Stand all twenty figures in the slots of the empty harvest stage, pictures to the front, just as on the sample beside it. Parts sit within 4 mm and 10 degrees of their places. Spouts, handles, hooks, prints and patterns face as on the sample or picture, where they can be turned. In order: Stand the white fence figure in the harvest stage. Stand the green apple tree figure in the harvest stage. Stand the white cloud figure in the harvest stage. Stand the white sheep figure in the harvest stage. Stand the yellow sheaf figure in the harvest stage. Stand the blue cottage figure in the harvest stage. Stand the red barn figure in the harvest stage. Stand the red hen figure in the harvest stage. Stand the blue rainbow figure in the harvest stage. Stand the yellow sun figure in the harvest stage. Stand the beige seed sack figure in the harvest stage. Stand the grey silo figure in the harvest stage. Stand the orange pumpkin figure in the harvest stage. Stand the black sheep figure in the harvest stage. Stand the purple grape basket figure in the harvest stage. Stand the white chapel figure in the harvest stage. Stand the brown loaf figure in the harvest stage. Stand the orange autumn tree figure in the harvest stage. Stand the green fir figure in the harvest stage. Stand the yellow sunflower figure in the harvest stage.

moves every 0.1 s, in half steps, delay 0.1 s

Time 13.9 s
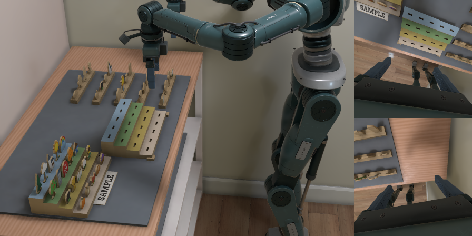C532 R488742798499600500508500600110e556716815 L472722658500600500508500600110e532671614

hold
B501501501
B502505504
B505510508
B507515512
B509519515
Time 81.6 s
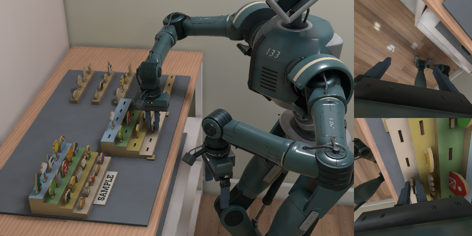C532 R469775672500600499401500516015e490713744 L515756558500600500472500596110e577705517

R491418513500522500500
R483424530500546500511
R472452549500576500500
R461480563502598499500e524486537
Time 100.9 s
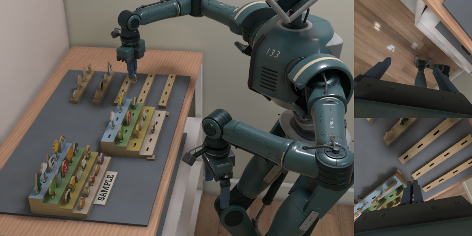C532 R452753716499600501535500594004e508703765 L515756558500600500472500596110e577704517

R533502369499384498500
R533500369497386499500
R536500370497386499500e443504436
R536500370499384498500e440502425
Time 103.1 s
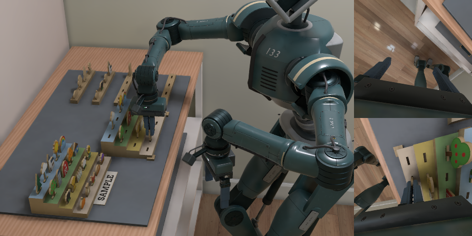C532 R467774659500600500401500516004e485714731 L515756558500600500472500596110e578704517

R500512500
R501514502
hold
hold
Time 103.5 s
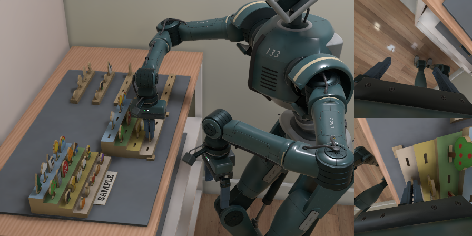C532 R467776658500600499401500516004e485715732 L515756558500600500472500596110e578704517

hold
R500502500500500500511
hold
hold
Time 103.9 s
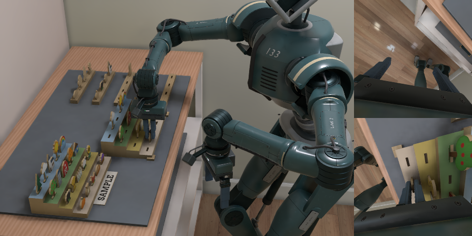C532 R467776659500600499401500516015e485715732 L515756558500600500472500596110e577704517

hold
R500498500
R500482500
R500460500
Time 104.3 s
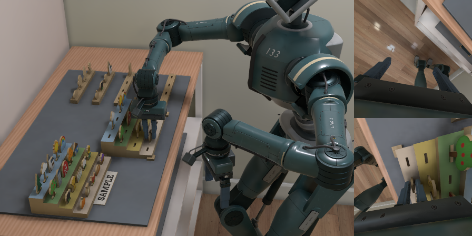C532 R467775659500600499401500516015e485715732 L515756558500600500472500596110e578704517

R497434508500506500500
R496418520500514500511
R490430549500538500500
R483462581500562500500e529476566
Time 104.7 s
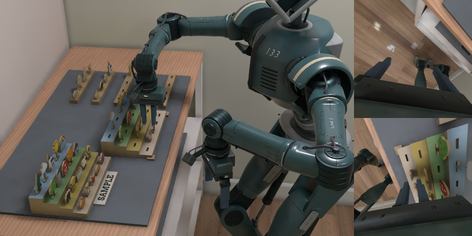C532 R465760666500600499406500534026e486709736 L515756558500600500472500596110e578704517

R476488609500584500500e544482583
R473498626502596499500
R474500632502602499500
R473500635500602500500
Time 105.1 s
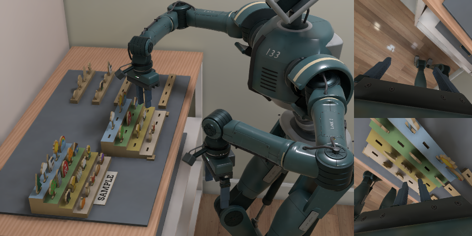C532 R460759689500600500443500582026e497706755 L515756558500600500472500596110e578705517

R473500635500602500500
R473500635502602499500
R472502633502602499500
R472502633500602500500
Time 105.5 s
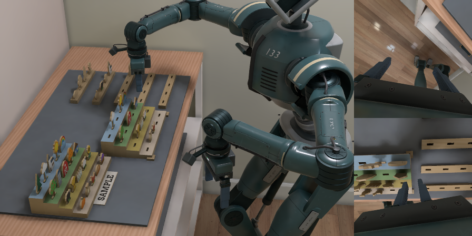C532 R455759717500600500515500599026e511704767 L515756558500600500472500596110e578705517

R472500633501602502500
R472500633503602501500
R472500633502602499500e523486516
R472500633500602500500
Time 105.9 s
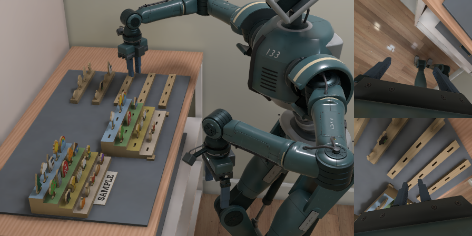C532 R449759746500600500579500562026e519702772 L515756558500600500472500596110e578704517

R473500630501600502500
R476502627503596501500
R480506602502578499500
R485512571502556499500
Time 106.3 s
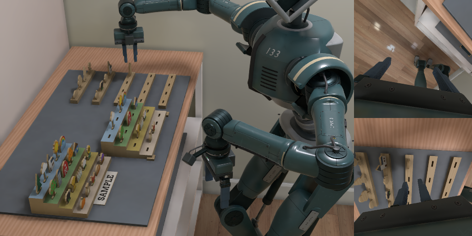C532 R444759772500600500600500498026e519702772 L515756558500600500472500596110e578704517

R489522538503530501500
R495528513501512502500
R499524503
hold
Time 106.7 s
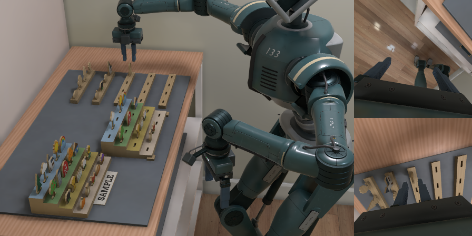C532 R443764777500600500599500484026e517703771 L515756558500600500472500596110e578704517

R499502498
hold
hold
hold
R500524500
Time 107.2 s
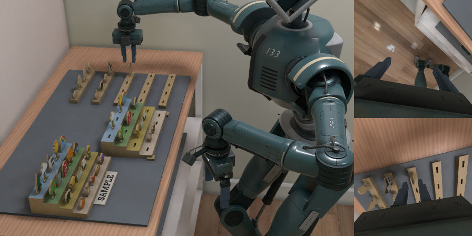C532 R442764776500600500599500484026e517703771 L515756558500600500472500596110e578704517

R500546500
R500554500
R499546498500500500489
R502532499
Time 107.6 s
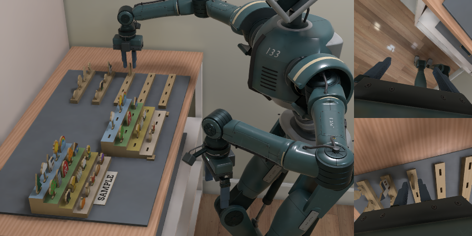C532 R442773776500600500599500484026e516706770 L515756558500600500472500596110e578704517

R500516500500500500478
R500506500
hold
hold
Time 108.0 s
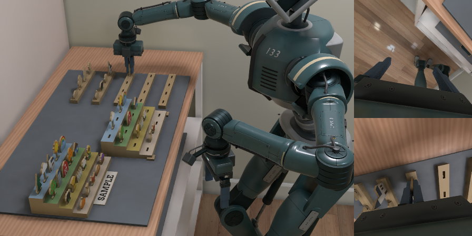C532 R442776776500600500599500484004e516706770 L515756558500600500472500596110e578704517

R500498500
R500480500500498500500
R499456494500494500500
R500424471500478500500
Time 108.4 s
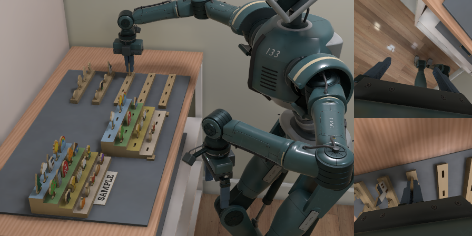C532 R442770775500600500599500488004e517705771 L515756558500600500472500596110e578704517

R502400444500458500500
R504390410500430500500
R504396383500408500500
R504422368499396498500e474486488
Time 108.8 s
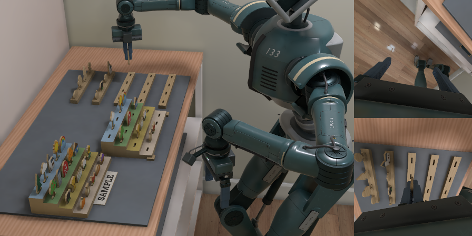C532 R443750758499600501594501533004e517702771 L515756558500600500472500596110e577704517

R504454363499394498500e464490480
R503480361499392498500e458498471
R504496363499392498500e453504467
R504502363499392498500e447504459
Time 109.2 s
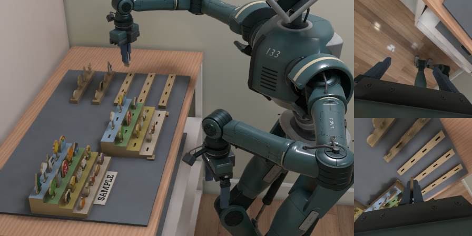C532 R444744730499600501543500590004e509701766 L515756558500600500472500596110e577704517

R504502363497392499500e444504451
R505500362497392499500
R506500364498392501500
R504500365498392501500
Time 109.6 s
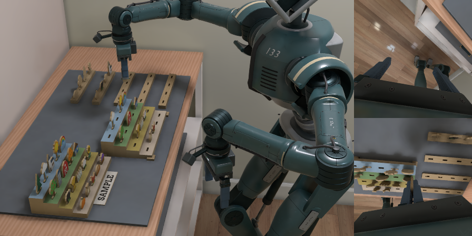C532 R445744701500600500466500594004e497702754 L515756558500600500472500596110e577704517

R504500365500394500500
R503502366500394500500e444494409
R503506372500398500500 Le498498501
R504526396498418501500
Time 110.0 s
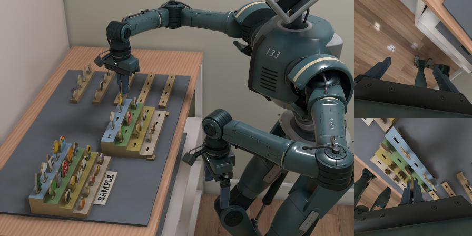C532 R446745672500600500410500543004e485701735 L515756558500600500472500596110e577705517

R502550426498442501500
R502580462498468501500
R500590487500486500500
R502576499
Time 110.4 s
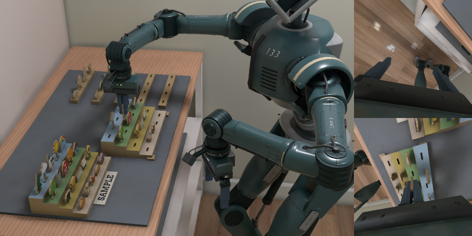C532 R446759662500600500401500515004e482707728 L515756558500600500472500596110e577704517

R500548500
R500522500
R499508503
hold
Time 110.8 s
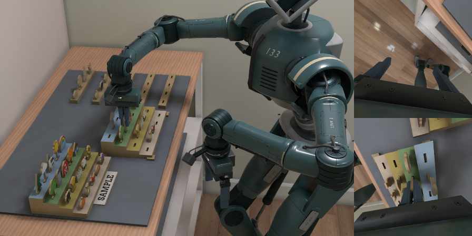C532 R446766662500600500401500515004e483710728 L515756558500600500472500596110e578704517

hold
R500500500
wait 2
R499502498
R501506497
R501510497
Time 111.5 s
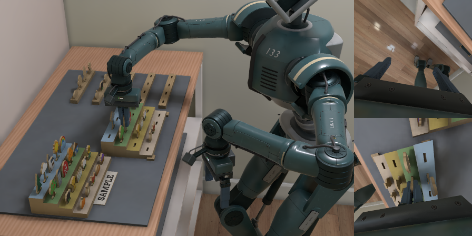C532 R446766662500600500401500515004e483711727 L515756558500600500472500596110e578704517

R500512500
R498514501
R500514500
R500508500
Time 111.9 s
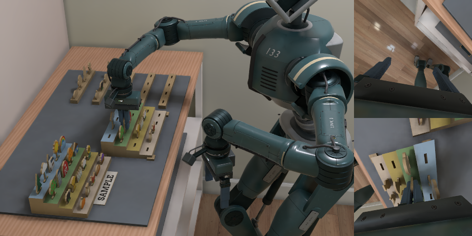C532 R446769662500600500401500515004e483712727 L515756558500600500472500596110e578704517

hold
hold
R500502500500500500511
hold
hold
